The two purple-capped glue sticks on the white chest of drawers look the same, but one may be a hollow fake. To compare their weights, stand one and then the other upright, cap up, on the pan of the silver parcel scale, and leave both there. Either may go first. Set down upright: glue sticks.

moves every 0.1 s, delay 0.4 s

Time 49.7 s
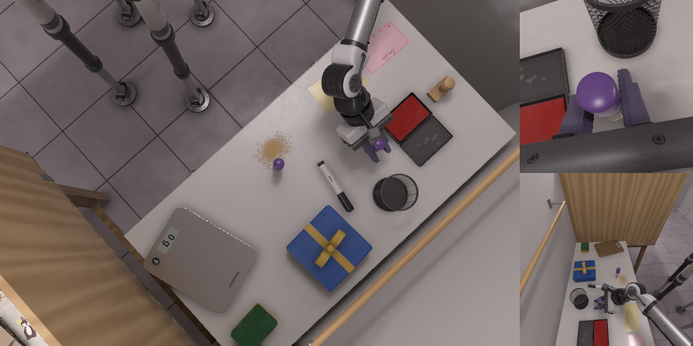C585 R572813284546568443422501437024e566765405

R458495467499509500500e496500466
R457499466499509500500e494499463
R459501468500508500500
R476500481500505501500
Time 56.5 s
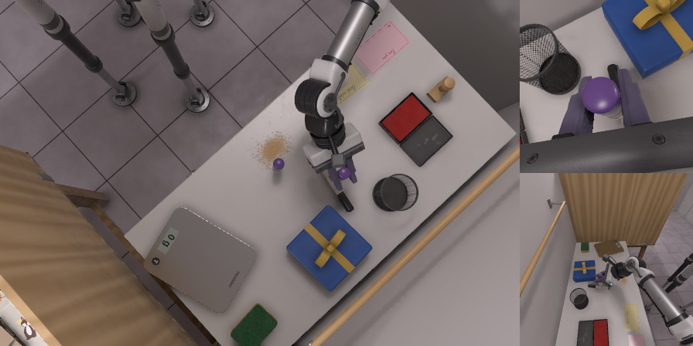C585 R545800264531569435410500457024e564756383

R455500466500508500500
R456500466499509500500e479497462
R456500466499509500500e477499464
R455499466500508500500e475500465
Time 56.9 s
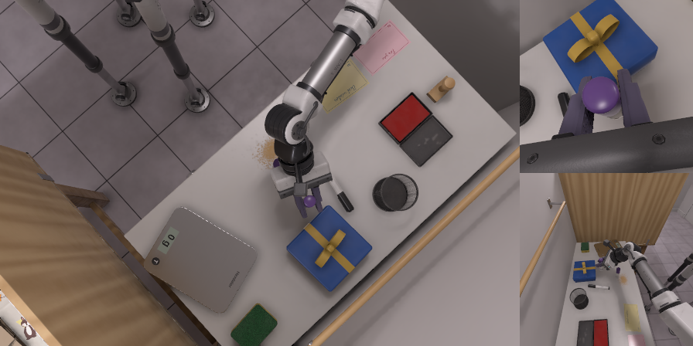C585 R523799247521569431404500470024e557757366

R455499466500508500500e472502465
R455499466499509500500e471500467
R456500467499509500500
R456503467499508500500
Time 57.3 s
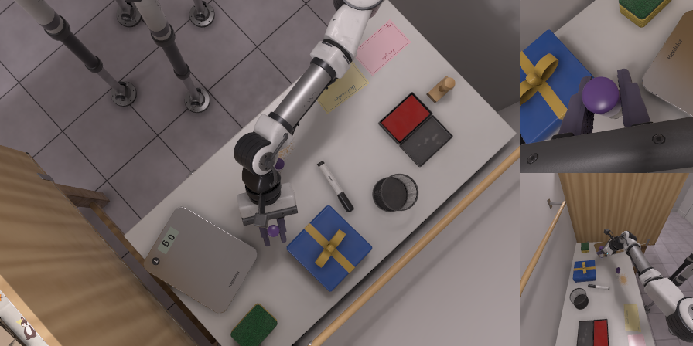C585 R506800234514569429402500481024e547757349

R458508469500508500500
R468520476500506500500
R481528485
R492526493499501500500
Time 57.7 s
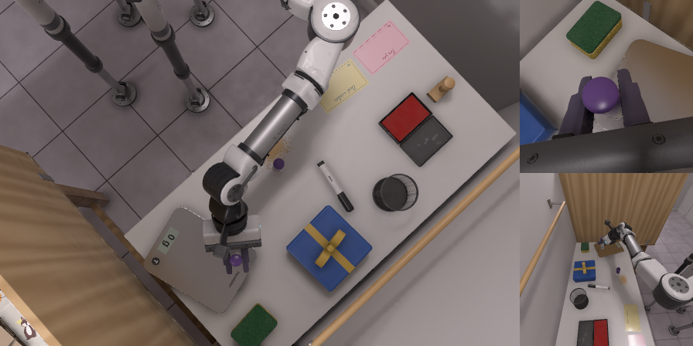C585 R487800220504569428400500494024e533757335

R498519498
R500510500
hold
R500500500
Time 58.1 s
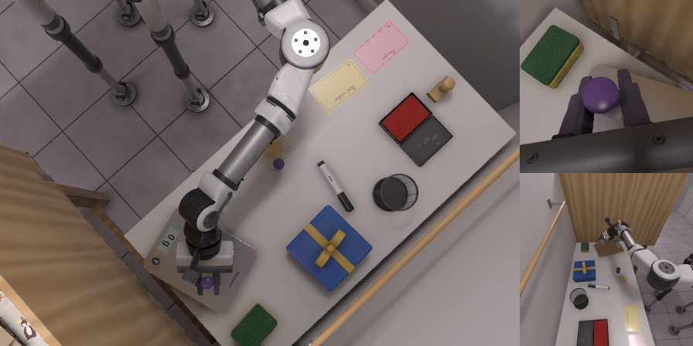C585 R474809211499569428400500501024e524763329

hold
hold
R500501500
R500503500
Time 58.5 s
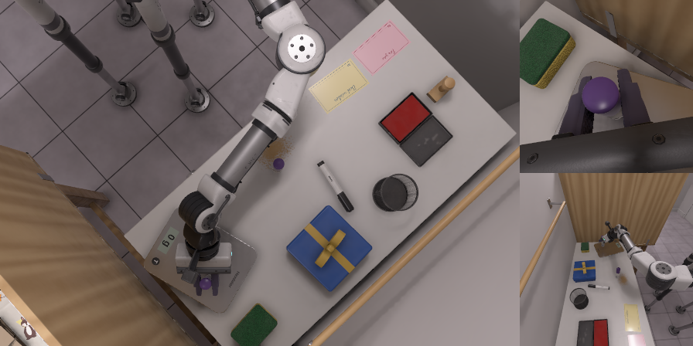C585 R474813210499569427400500501024e524765329

R500505500
R500505500
R500505500
R500504500
R500500500
hold
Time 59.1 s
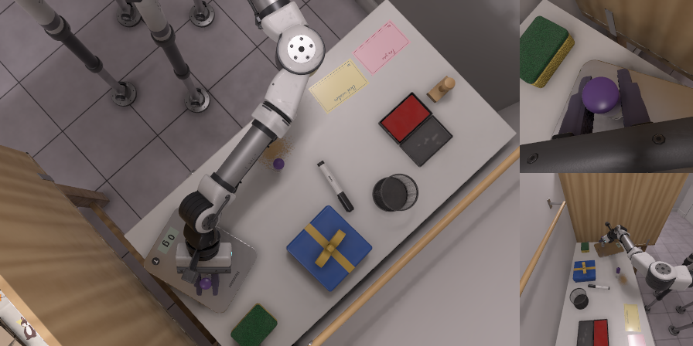C585 R474815210499569427400500501024e523766329

hold
hold
hold
hold
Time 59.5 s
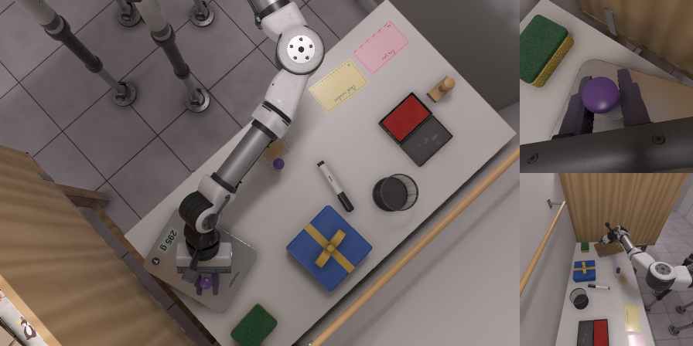C585 R474815210499569427400500501024e523766329

R500500500500500500540
R500500500500500500540
R500500500500500500540
R500500500500500500540
